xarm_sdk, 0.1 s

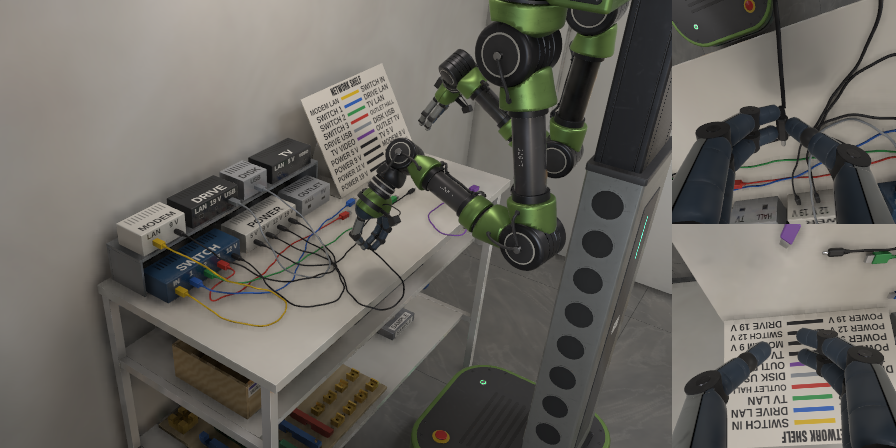R 497 -277 970, 44 0 -90, -1 100 0, 25, tips 0 -21 146, 12 20 146, -12 21 147. L 366 236 860, 11 -5 -99, 37 93 -1, 5, tips 0 10 144, 12 -12 146, -12 -12 146. Base. Camera -380 1452 1764, 49 -71 -51, -81 -58 3
right.set_servo_cartesian([497.2, -277.1, 970.3, -179.8, 26.4, -179.6])
right.set_gripper_position(167)
right.move_thumb(0.0, -21.3, 145.6)
right.move_index(11.5, 20.5, 146.5)
right.move_middle(-11.5, 20.5, 146.7)
left.set_servo_cartesian([365.5, 236.2, 859.8, -179.6, 6.9, 158.5])
left.set_gripper_position(33)
left.move_thumb(0.0, 9.8, 144.0)
left.move_index(11.5, -12.4, 146.1)
left.move_middle(-11.5, -12.2, 146.4)
base.move(0.0, 0.0, 0.0)

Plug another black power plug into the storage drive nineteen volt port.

right.set_servo_cartesian([497.2, -277.2, 970.2, -179.7, 26.4, -179.6])
right.set_gripper_position(168)
right.move_thumb(0.0, -21.0, 145.7)
right.move_middle(-11.5, 20.3, 146.7)
left.set_servo_cartesian([393.6, 309.6, 871.9, -179.1, 7.2, 170.3])
left.set_gripper_position(0)
left.move_thumb(0.0, -5.8, 136.6)
left.move_index(11.5, 1.1, 140.5)
left.move_middle(-11.5, 1.9, 140.4)
